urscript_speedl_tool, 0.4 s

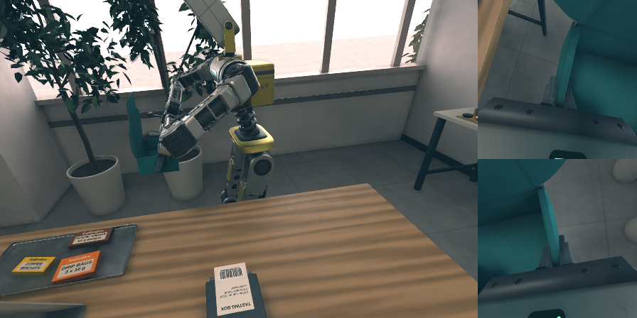R -431 501 1104, -47 87 -13, -25 1 97, 9. L -370 501 877, -44 89 -13, -25 1 97, 9. Base. Camera 584, -3 48 88, 100 6 0

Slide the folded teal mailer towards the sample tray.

speedl(in_tool([0.000, 0.000, 0.000, 0.00, 0.00, 0.00]), a=5) # right
rq_move(255) # right
speedl(in_tool([-0.001, -0.002, 0.000, 0.01, -0.01, 0.00]), a=5) # left
rq_move(255) # left
set_base([0.026, 0.000, 0.215])
